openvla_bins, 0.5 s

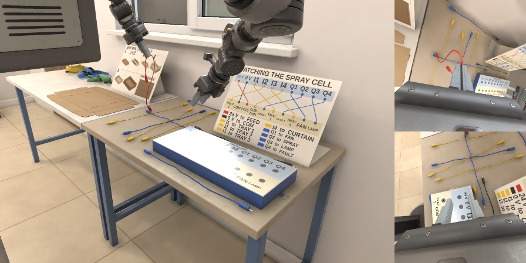R 4 -108 969, -47 52 72, 70 -28 65, 36. L -225 -346 1235, 46 80 38, 72 -9 -69, 2. Base. Camera 1208, 1 -92 -40

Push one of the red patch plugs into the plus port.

128 128 128 128 128 128 84 179 116 48 115 108 84 1 128 128 128
